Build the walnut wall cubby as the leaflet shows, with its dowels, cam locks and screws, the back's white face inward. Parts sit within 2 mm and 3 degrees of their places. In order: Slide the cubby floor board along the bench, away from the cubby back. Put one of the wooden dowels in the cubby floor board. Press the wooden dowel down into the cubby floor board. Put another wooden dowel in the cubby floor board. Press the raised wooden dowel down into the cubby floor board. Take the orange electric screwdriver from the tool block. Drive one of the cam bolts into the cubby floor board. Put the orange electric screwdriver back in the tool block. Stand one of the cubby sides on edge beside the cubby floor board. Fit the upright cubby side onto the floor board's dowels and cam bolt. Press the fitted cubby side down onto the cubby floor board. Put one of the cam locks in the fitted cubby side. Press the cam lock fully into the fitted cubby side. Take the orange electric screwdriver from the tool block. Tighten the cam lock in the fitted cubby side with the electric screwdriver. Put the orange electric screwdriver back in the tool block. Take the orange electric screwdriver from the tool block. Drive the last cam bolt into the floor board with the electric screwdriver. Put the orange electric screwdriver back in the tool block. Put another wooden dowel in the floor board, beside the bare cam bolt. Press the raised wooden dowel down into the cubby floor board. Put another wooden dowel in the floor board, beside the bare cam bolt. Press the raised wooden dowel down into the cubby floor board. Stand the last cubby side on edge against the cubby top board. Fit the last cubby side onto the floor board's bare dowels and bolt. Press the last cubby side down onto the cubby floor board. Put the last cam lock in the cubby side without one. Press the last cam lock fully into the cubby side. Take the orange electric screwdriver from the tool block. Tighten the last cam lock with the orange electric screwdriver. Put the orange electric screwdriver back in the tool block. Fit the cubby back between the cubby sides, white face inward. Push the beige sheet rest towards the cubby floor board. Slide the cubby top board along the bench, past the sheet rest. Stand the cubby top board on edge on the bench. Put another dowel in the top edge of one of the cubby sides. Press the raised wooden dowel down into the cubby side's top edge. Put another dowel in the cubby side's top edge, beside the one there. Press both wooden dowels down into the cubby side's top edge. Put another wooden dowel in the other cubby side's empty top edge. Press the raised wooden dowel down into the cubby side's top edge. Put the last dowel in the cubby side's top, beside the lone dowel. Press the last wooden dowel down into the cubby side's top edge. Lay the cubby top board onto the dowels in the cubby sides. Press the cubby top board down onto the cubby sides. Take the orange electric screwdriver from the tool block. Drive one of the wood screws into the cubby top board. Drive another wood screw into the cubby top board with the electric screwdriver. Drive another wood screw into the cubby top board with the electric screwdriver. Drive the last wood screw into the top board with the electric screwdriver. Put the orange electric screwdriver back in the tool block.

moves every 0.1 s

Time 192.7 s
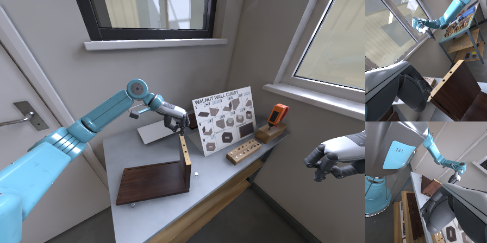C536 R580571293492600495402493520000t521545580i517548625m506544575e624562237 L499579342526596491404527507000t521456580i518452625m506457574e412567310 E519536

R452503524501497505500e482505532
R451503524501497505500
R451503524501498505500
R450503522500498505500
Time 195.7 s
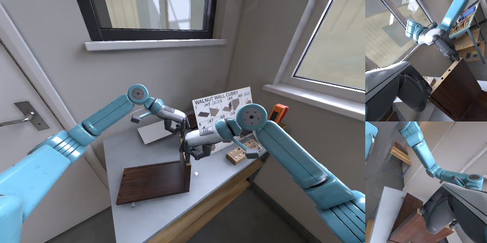C536 R505583314471596495404471507000t521545580i517547624m506544575e585575271 L499583343528596491404528506000t521456580i517452624m506457574e411569310 E519536

R501518501 L500519501
R501520500 L499521501i499498501
R501522500 L499523500
R500524501 L499524501i499499501
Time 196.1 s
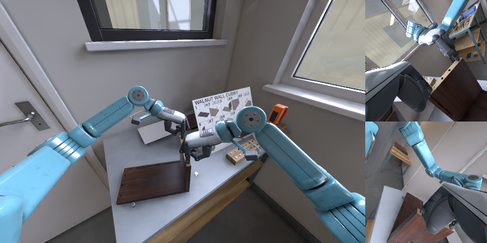C536 R505585314470595495405471507000t521545580i517547624m506544575e586576270 L499585343529595492405529506000t521456580i517452624m506457574e411570310 E519536

R500525501i500501500 L500525501
Ri500502501 L500525501
Ri500501500
Ri500500501 L500523501i499498501
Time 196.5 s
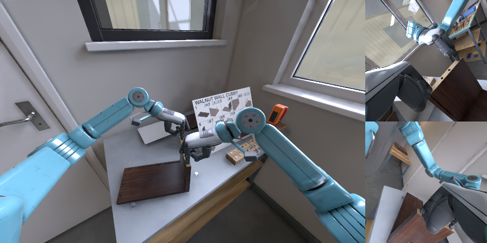C536 R505585314470595496405470507000t521545580i517547624m506544575e585576271 L499585343529595492405530506000t521456580i517453624m506457574e411571310 E519536

Li499497501
hold
R501523500i499503501 L500525501i499498501
R501524500 L500526501
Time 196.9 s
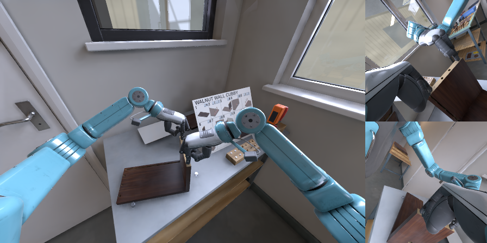C536 R505585314470595496405470507000t521544580i518546624m506544575e586576270 L499585343529595492405530506000t521456580i517453624m506457574e411571310 E519536

Ri499504501 L500527501
L500526501i499496501
Ri499504501 Li499497501
hold
R500522501 L500524501
R500516501 L500518501i499496501
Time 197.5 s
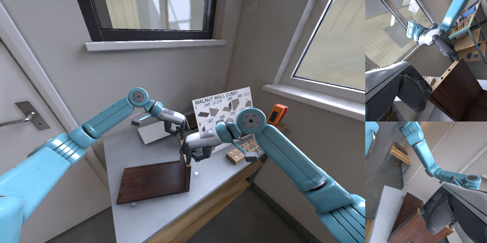C536 R505585314470595496405470507000t521544580i517547624m506544575e586576270 L499585343529595492405530506000t521456580i517453624m506457574e411571310 E519536

R500508501 L500510501i499496501
R499499501i499505502 L500501500i499495501
R499490500 L500491500i499496501
R500484500i499503501 L500484500
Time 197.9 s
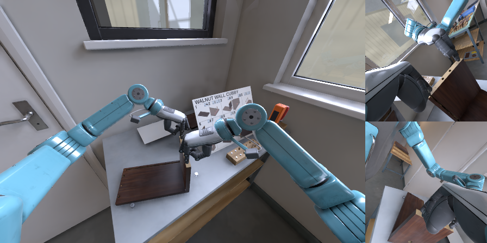C536 R505583313472596494404473507000t521544580i517551625m506544575e585574270 L498584342526596491404527506000t521456580i517452624m506457574e411569309 E519536

R500483499i500498499 L501482499i500498501
R500491500i501497499 L501490500i500499500
Ri500497499 Li500499500
Ri500498500 Li500501500
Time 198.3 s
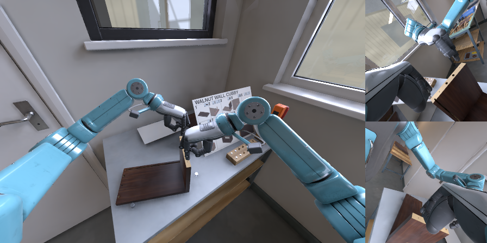C536 R505579313473596494404473507000t521544580i517548625m506544575e585572271 L499579342526596491404527507000t521456580i517452624m506457574e412567310 E519536

Ri500499500 Li500502500
R500501500
Li500501500
hold
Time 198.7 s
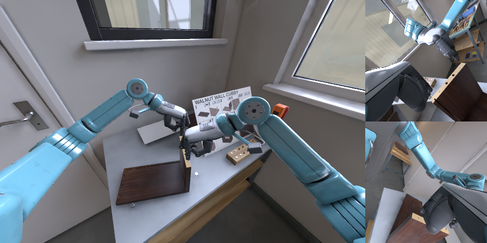C536 R505579313473596494404473507000t521544580i517548624m506544575e585572271 L499579342526596491404527507000t521456580i517454624m506457574e412567310 E519536

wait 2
Li500499500
R500502500 L499502500
hold
Li500501500
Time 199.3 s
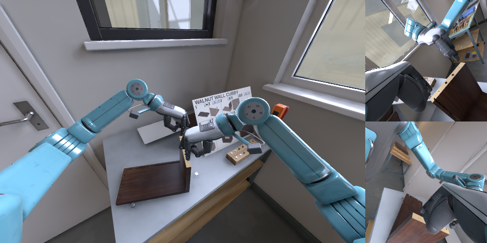C536 R505579313473596494404473507000t521544580i517548624m506544575e585572271 L498579342526596491404527507000t521456580i517452624m506457574e412567310 E519536

Li500502500
Li500501500
L500501500i500499500
R499502500 L501502500
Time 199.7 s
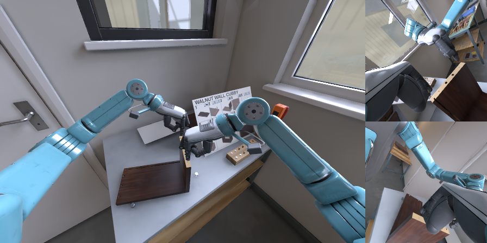C536 R505579313473596494404473507000t521544580i517548624m506544575e585572271 L498579342526596491404527507000t521456580i517453624m506457574e412567310 E519536

R499503500 L501504500
R499506500 L501507500i500498501
R500508500 L500508500i500498501e497500498
R500506500 L500506500
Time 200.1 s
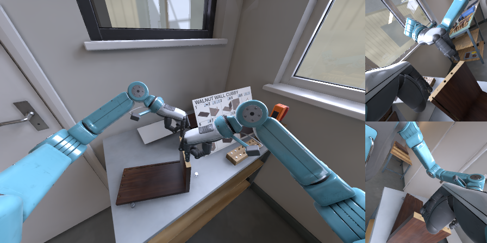C536 R505582313473596494404473507000t521544580i517548624m506544575e585573271 L499582342526596491404527506000t521456580i518453624m506457574e411568310 E519536

hold
hold
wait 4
L500499500
hold
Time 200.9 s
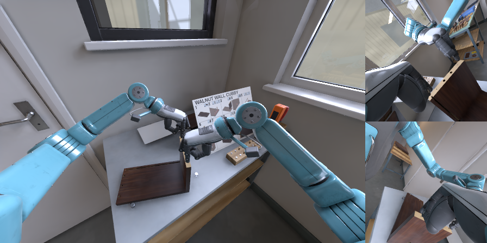C536 R505582313473596494404473507000t521544580i517548624m506544575e585574271 L499582342526596491404527507000t521456580i518453624m506457574e411568310 E519536

hold
hold
R501504501 L500505500
R501508501 L500509500
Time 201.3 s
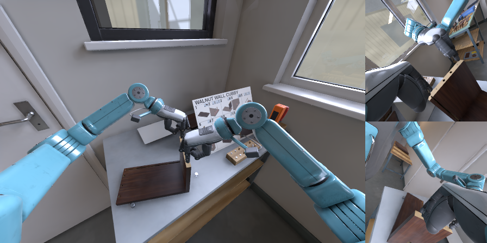C536 R505583313472596494404473507000t521544580i517548624m506544575e585574271 L499583342526596491404527507000t521456580i518453624m506457574e411568310 E519536

R501509500 L500510500
R500507500 L499508500
R500506500 L499507500
R500507500 L500508500i499500500
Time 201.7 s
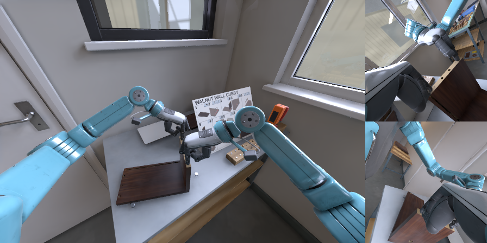C536 R505585313472596495404473507000t521544580i517547624m506544575e585576270 L499585342527596491404528506000t521456580i518452625m506457574e411570309 E519536

R500510500 L500511500
R500512500 L500513501500501501500
R501515500i500501500 L499516501i500499500
R501517500 L499518501
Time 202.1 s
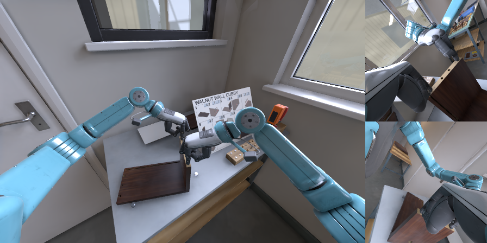C536 R505586314471596495404471507000t521544580i517547624m506544575e585576270 L499586343528596492405529507000t521456580i517453624m506457574e411570310 E519536

R500519500i500502501 L499520501i499498501
R500521500i500501500 L500522501i500499500
Li499498501
L499523501i499497501
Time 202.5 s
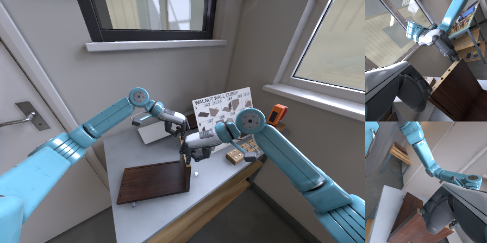C536 R505586314470595496405470507000t521544580i517546624m506544575e585577270 L499585343529595492405530507000t521456580i517453624m506457574e411571310 E519536

Li500499500
Li499498501
L500524501
R501522500 L500525501i500499500
R501523500 L500526501i500499500
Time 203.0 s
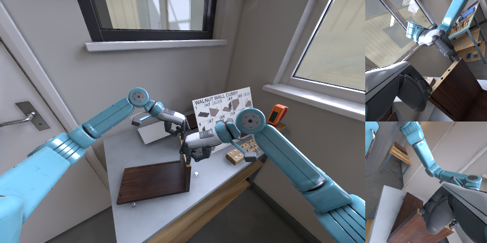C536 R505586314470595496405470507000t521544580i518546624m506544575e585577270 L499585343529595492405530507000t521456580i517453624m506457574e411571310 E519536

Ri500502501 Li499500500
Li499499501
R500523501i500503501
Ri499504501 Li499497501
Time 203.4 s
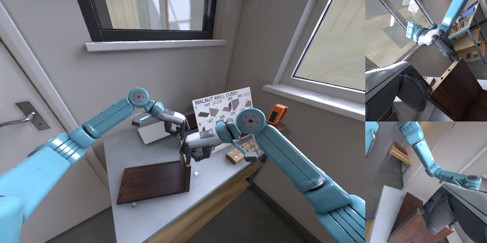C536 R505586314470595496405470507000t521544580i518547624m506544575e585577270 L499586343529595492405530507000t521456580i517454624m506457574e411571310 E519536

L499525501
R500516500i499503501 L500518501i499496501
R500508500 L500510501
R500499500i499504501 L500501501i499496501
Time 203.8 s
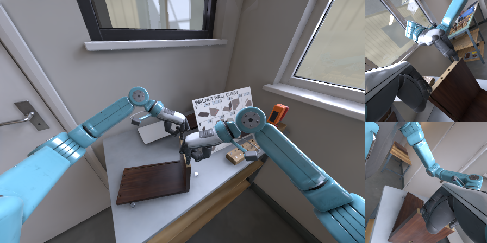C536 R505585313471596495404472507000t521544580i517548624m506544575e585576270 L499585342528596491404528507000t521456580i517453624m506457574e411570309 E519536

R500491500i499505501 L500492501
R499484500 L500484500i499495501
R499482500i500502501e501486505 L501482499i499497501
R500490500i500501500 L500490500i500499501
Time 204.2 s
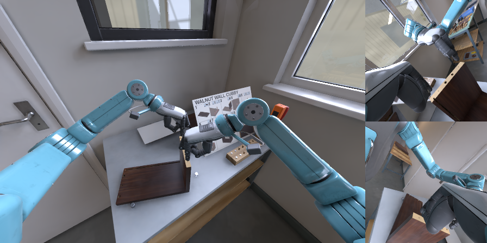C536 R505579313473596495404473507000t521544580i517549625m506544575e585572271 L499579342526596491404527507000t521456580i517451625m506457574e412568310 E519536

Ri500499500 Li500501500
Ri500499500 Li500501500
hold
hold
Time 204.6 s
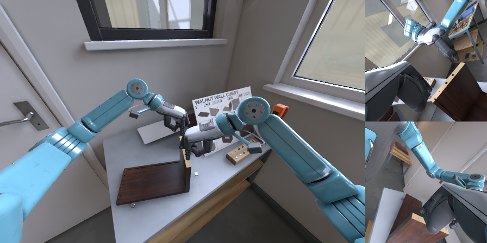C536 R505579313473596494404473507000t521544580i517547624m506544575e585571272 L499579342526596491404527507000t521456580i517453624m506457574e412567310 E519536

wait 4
L501502500
hold
hold
R500501500
hold
hold
Rt500500507i499509502
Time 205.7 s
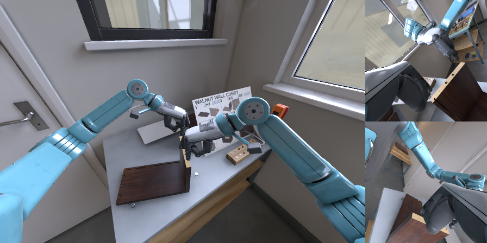C536 R505579313473596494404473507000t521544580i517547624m506544575e585572271 L499580342526596491404527507000t521456580i517453624m506457574e412567310 E519536

Rt498493527i497528504
Rt496470542i497546502
Rt495447534i499550498
Rt496453516i500536495
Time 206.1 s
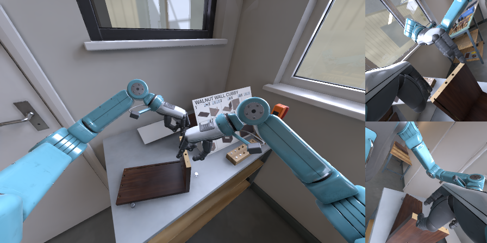C536 R505579313473596494404473507033t517517623i515587628m506544575e585572271 L499580342526596491404527507000t521456580i517453624m506457574e412567310 E519536

Rt498472501
Rt499489498
hold
R500501501t500505501i500497501 L498500500
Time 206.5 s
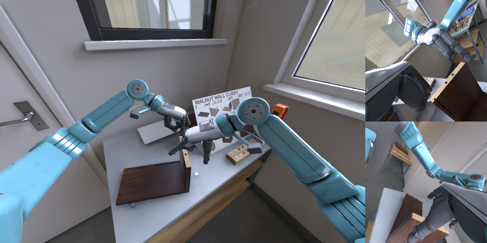C536 R505579313473596494404473507071t515489623i515606624m506544575e585572271 L499580342526596491404527507000t521456580i517453624m506457574e412567310 E519536

R502501503498503499500t500512501i500491502 L490500503
R505501506495506498500t500514500i500489501 L480501507
R509502510492509497500t500512496i500488500 L468501511
R511503513489511497500t500510490i500489493 L461500513
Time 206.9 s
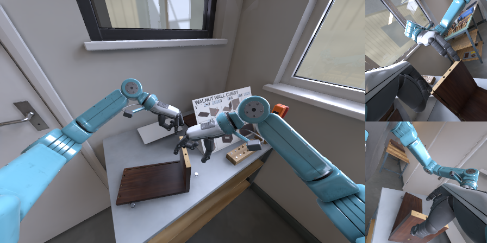C536 R507580315474596490404476516049t515504623i515593625m506544575e586570272 L491580345526596491404527507000t521456580i517453624m506457574e408567309 E519536

R513503515488513496500t500512484i500487486 L465500512
R513503515487514496500t500509486i501489483 L475500509
R514504515487514496500t501511491i501491489 L487500505e494495498
R514505515487514496500t501510497i501490496
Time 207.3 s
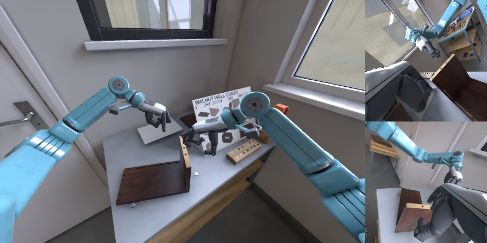C536 R512581321476594477408486538028t516517607i516577608m506544575e586567273 L480580348527596491404527507000t521456580i517453624m506457574e403565306 E519536

R514509515488514495500t501506499
R513516514488513496500t500502500i501495500
R509531510492509497500i501496500
R504547506496505498500
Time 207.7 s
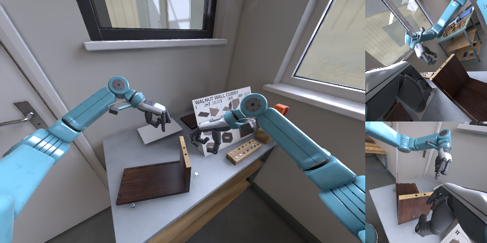C536 R518588326476591466416499555018t517523607i517569608m506543575e585567273 L480580348526596491404527507000t521456580i517453624m506457574e403565306 E519536

R501555502t500503500
R501555500
R500553500500500500500t501505499i501494498m500500499
R500550500t501501500i500499500m501500500
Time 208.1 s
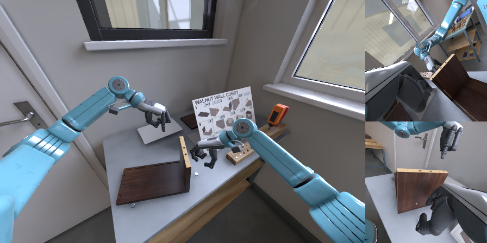C536 R518611327477591465417500556013t517526606i518566608m506543574e583577270 L480580348526596491404527507000t521456580i517453624m506457574e403565306 E519536

R500540500t501503499i500497499m500500499e495513495
R500530500t500500501i499503501m500500501
R500520500t499500500
R500512500t500499500
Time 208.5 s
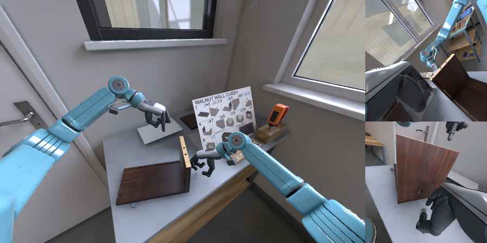C536 R518625327476591465417500556012t517528607i517566608m506543575e581582268 L480580348526596491404527507000t521456580i517453624m506457574e403565306 E519536

R500505500
hold
Rm500500499
hold
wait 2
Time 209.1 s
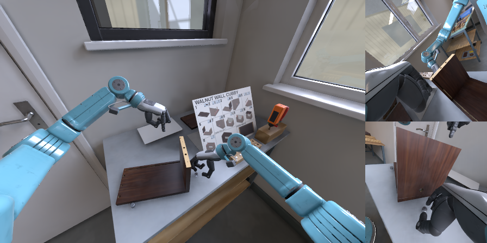C536 R518626327477591465417500556013t517528606i517567608m506543574e580582268 L480580348526596491404527507000t521456580i517453624m506457574e403565306 E519536

hold
R500499500
L500499500
hold
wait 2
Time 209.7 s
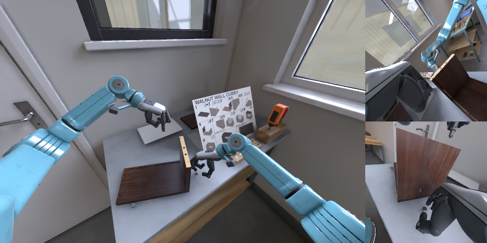C536 R518626327477591465417500556013t517528606i517567608m506543574e580582268 L480579348526596491404527507000t521456580i517453624m506457574e403565306 E519536

R496503502
R492507504
R492510504
R495511503
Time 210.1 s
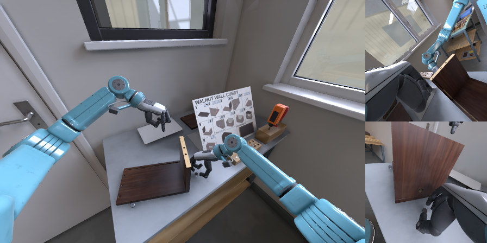C536 R515629328477591465417500556013t517527606i517567608m506543574e577583269 L480579348526596491404527507000t521456580i517453624m506457574e403565306 E519536

R498510501
R500509500
R500506500
hold
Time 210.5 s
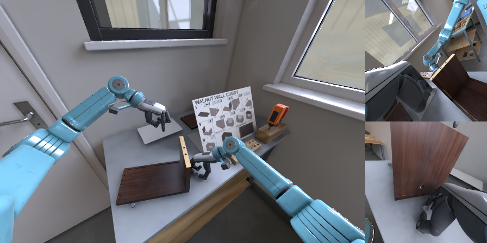C536 R515632328477591465417500556013t517527606i517567608m506543574e575584269 L480579348526596491404527507000t521456580i517453624m506457574e403565306 E519536

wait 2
Rt500505500i500495500
hold
Ri501495500
Ri501494500
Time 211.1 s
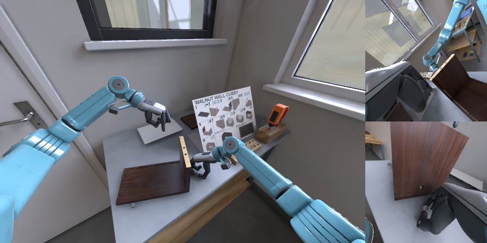C536 R515632328477591465417500556006t517532606i518562608m506543574e575584269 L480579348526596491404527507000t521456580i517453624m506457574e403565306 E519536

Rt500501500i501494500
Rt500501500i500494499
Rt500499500i500499499
Rt501502499i501498498m500500499
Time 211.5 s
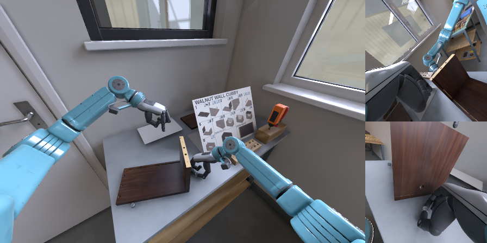C536 R515632328477591465417500556004t517532607i518558608m506543574e575584269 L480579348526596491404527507000t521456580i517453624m506457574e403565306 E519536

Rt501505497i501496497m500500497
Ri501495497
Rt500506498i501493497m500500497
Rm500500497
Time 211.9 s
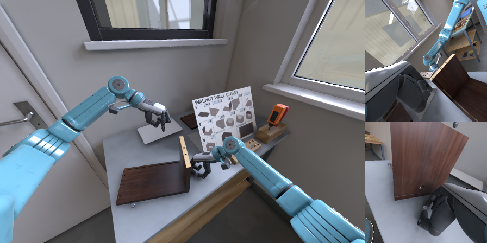C536 R515632328477591465417500556002t518533606i519558608m506543571e575584269 L480579348526596491404527507000t521456580i517453624m506457574e403565306 E519536

Rm500500497
Rm500500497
hold
Rm500500497
hold
Rm500500497
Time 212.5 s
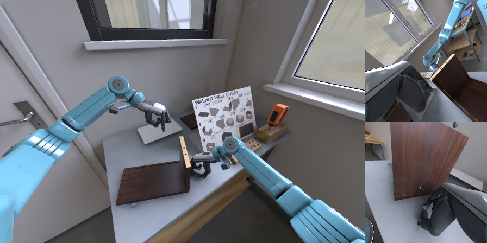C536 R515632328477591465417500556002t518533606i519558608m506543565e575584269 L480579348526596491404527507000t521456580i517453624m506457574e403565306 E519536

hold
hold
Rm500502499
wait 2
R500495500 L503500498499496500500
R500489500 L508500496499492501500
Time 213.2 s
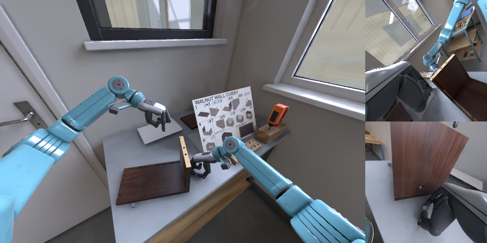C536 R515631328477591465417500556003t518533606i519558608m506545563e576583269 L480579348527596491404527505000t521456580i517453624m506457574e402565306 E519536

R500481500 L513500494499488502500
R500477499 L517499493498485501500
R503477495496504500500 L519499492498482501500
R506480490491509499500 L520499491498481501500
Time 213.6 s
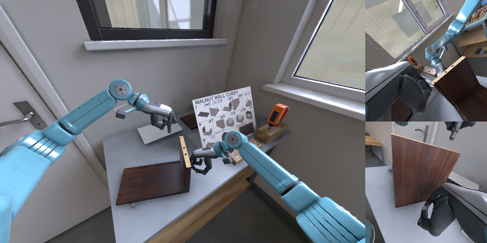C536 R515623327476590464418501558003t518533606i519558608m506545563e579581269 L487579345526596494404525484000t521456580i517453624m506457574e400565304 E519536

R508486486488512499500 L520498490498481501500
R509492485487513499500 L520498491497481501500
R509495484486513498500e518499492 L520499491497481501500
R509495484486513498500 L521499491498481502500
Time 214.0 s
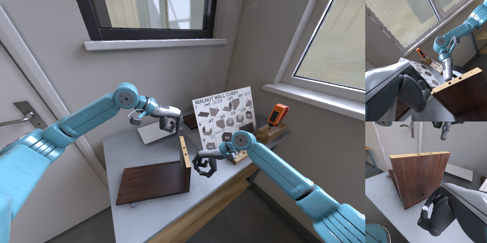C536 R519618321471583453430515570003t518533606i519558608m506545563e586581266 L495579342525597497412521458000t521456580i517453624m506457574e401564305 E519536

R509494484487513498500 L521499491498481502500
R509495483487513499500 L521498491498481501500
R509495483486513499500 L520498491498481501500
R509495484486513498500 L520499491497481501500
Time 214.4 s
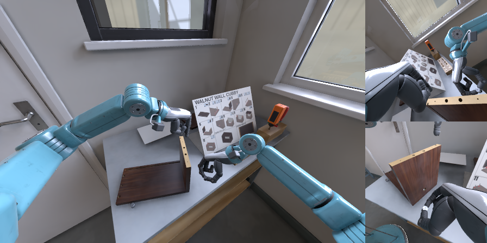C536 R522616314464575445444529577003t518533606i519558608m506545563e593582262 L503578339523597501424518437000t521456580i517453624m506457574e409564310 E519536

R508495486487513498500 L521499492497481501500e529498513
R507496487487513498500 L521499491498481502500
R504498492486513498500 L521499491498481502500
R502501497486513498500 L520499491497481502500
